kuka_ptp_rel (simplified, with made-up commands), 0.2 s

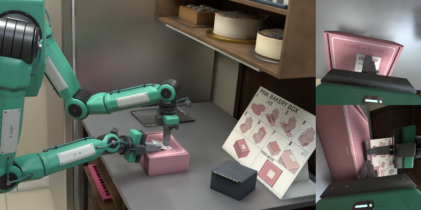R joints -11 -3 -28 101 -37 -19 -61, 534 12 86, 93 29 -24, 23 8 97, 0. L joints 27 -3 -27 85 10 -109 36, 579 50 87, 2 0 -100, 12 -99 0, 0. Torso joints 836. Base. Camera 175 -1440 794, 22 91 -34, 97 -22 5

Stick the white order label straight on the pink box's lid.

R: PTP_REL {A1 0.02, A2 0.07, A3 -0.10, A4 0.23, A5 0.08, A6 -0.18, A7 -0.04}
R: GRIP(10.0)
